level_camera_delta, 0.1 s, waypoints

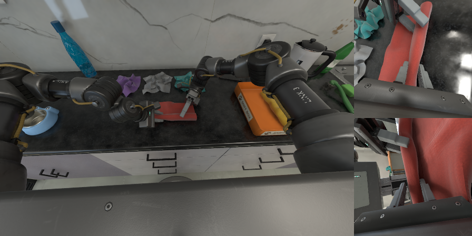R 26 483 343, -46 43 -78, -2 87 50, 37. L -83 486 332, 47 78 40, 5 44 -90, 26. Base. Head -3 56. Camera 517, 0 83 56, 100 0 0

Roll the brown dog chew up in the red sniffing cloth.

R500500501507500500501 L500500501500500500497 B500500499 E499500
